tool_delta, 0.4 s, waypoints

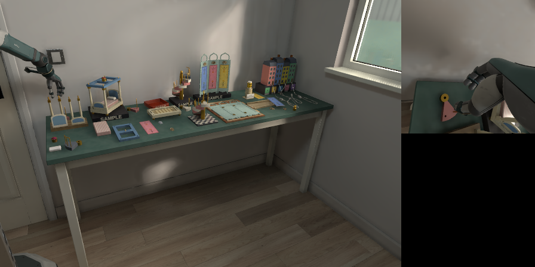R -816 534 1518, -3 99 -12, 19 13 97, 40, tips 15 19 125, 21 74 125, 4 75 126. Base. Camera 1479, 1 45 89, 100 -3 0

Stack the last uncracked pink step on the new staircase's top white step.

R503524625496499500499t500499500i500500500
